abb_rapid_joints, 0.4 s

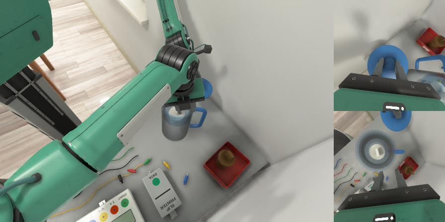R joints 76 5 -85 83 -112 80 -40, 599 128 1062, 17 17 -97, 86 45 23, 34. L joints 62 62 -91 112 34 -60 -103, 591 346 962, 53 9 -84, 17 -99 0, 32. Torso joints 797. Base. Camera 655 -168 1507, -21 50 -84, 91 41 2
T_ROB_R: MoveAbsJ [76.0,5.0,-85.4,83.0,-111.8,80.0,-40.3], vmax, fine, tool0;
T_ROB_R: g_MoveTo 34.1;
T_ROB_L: MoveAbsJ [62.2,62.1,-90.5,111.6,34.1,-60.0,-103.2], vmax, fine, tool0;
T_ROB_L: g_MoveTo 32.1;
Set_torso [797.4];
Set_base [0.0,0.0,0.0];

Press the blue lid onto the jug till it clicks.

T_ROB_R: MoveAbsJ [73.9,15.3,-83.2,86.6,-117.1,70.3,-46.3], vmax, fine, tool0;
T_ROB_L: MoveAbsJ [69.5,64.1,-87.1,119.5,42.8,-67.0,-109.0], vmax, fine, tool0;
T_ROB_L: g_MoveTo 0.0;
Set_base [0.1,0.0,0.0];
